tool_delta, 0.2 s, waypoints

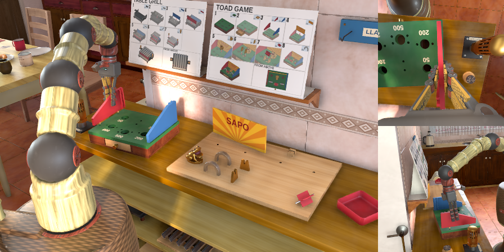R -387 695 1621, -7 99 -12, -87 -1 50, 11. Base. Camera 829, -3 46 89, 100 6 0

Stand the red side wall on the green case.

R500500510499500500489 B500500500
